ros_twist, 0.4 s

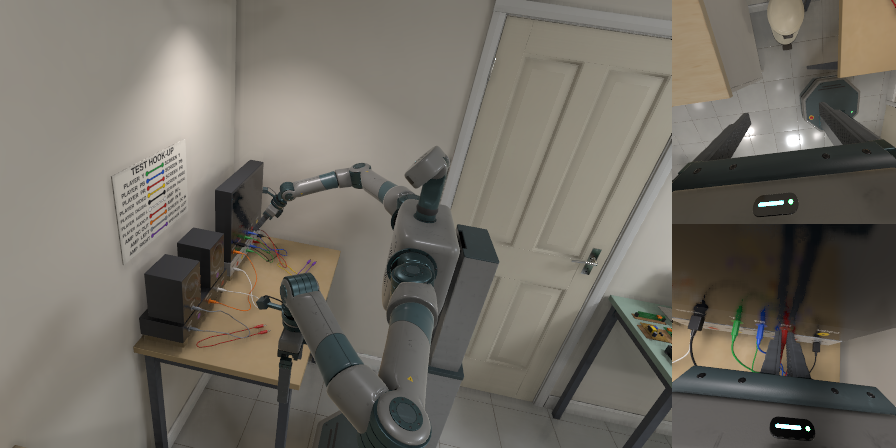R 742 -539 953, 54 0 -84, 0 -100 0, 10. L 331 421 1116, 0 0 -100, 0 -100 0, 128. Base. Camera 209 1126 1918, 8 -88 -46, -98 -16 13

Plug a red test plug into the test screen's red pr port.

right_twist: {linear: {x: 0.008, y: 0.001, z: 0.000}, angular: {x: 0.01, y: 0.01, z: 0.00}}
right_gripper: {position: 0.000}
left_twist: {linear: {x: -0.001, y: 0.001, z: 0.000}, angular: {x: 0.00, y: 0.00, z: 0.00}}
left_gripper: {position: 0.128}
cmd_vel: {linear: {x: 0.000, y: 0.000}, angular: {z: 0.000}}
